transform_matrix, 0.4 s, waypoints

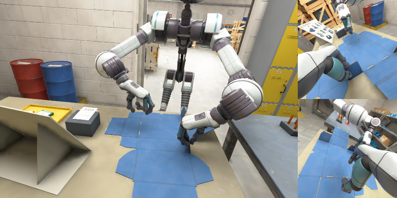R 752 -108 93, 2 9 -100, 17 98 9, 37, tips 23 17 145, 23 96 142, 8 55 93. L 836 141 57, -13 -3 -99, -14 99 -1, 0, tips 22 -45 154, 30 -67 156, 6 -65 155. Base. Camera 1394 99 498, -87 -23 -44, -28 96 6
right matrix: -0.986 0.166 0.020 0.752 0.167 0.982 0.089 -0.108 -0.005 0.091 -0.996 0.093; gripper: 0.037; thumb: 0.023 0.017 0.145; index: 0.023 0.096 0.142; middle: 0.008 0.055 0.093
left matrix: -0.981 -0.143 -0.132 0.836 -0.141 0.990 -0.026 0.141 0.135 -0.007 -0.991 0.057; gripper: 0.000; thumb: 0.022 -0.045 0.154; index: 0.030 -0.067 0.156; middle: 0.006 -0.065 0.155
base: 0.000 0.000 0.000

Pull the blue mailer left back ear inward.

right matrix: -0.985 0.170 0.022 0.759 0.171 0.977 0.123 -0.159 -0.001 0.125 -0.992 0.105; gripper: 0.028; thumb: 0.023 0.026 0.136; index: 0.025 0.091 0.136; middle: 0.008 0.055 0.092
left matrix: -0.991 -0.003 -0.135 0.847 -0.001 1.000 -0.011 0.114 0.135 -0.011 -0.991 0.056; thumb: 0.026 -0.077 0.140; index: 0.029 -0.043 0.144; middle: 0.007 -0.057 0.149
base: 0.000 0.000 0.001
